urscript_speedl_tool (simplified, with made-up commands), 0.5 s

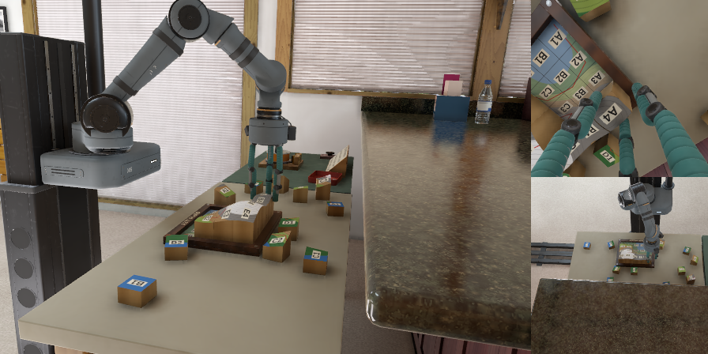R 12 288 1035, 0 100 0, 22 0 98, 52. Base. Camera 361, 1 23 97, 100 -4 0

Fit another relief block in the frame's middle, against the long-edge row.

speedl(in_tool([0.000, 0.000, -0.007, 0.00, 0.00, 0.00]), a=5)
rq_move(121)
set_base([0.000, 0.000, 0.000])
